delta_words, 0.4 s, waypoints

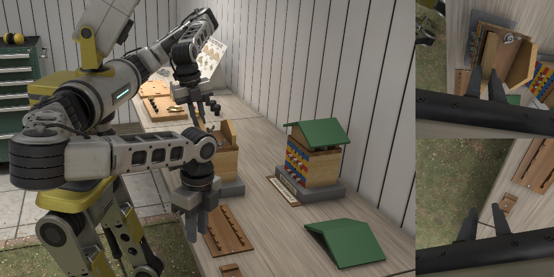R -15 534 695, 0 100 0, 60 0 80, 26. L -20 438 1109, 21 98 2, 94 -21 26, 13. Base. Camera 666, 1 41 91, 100 -1 0

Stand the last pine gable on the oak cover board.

R right 0 tipaway 0 L right 1 down 11 near 1 tipaway 0 close 5 B500500500
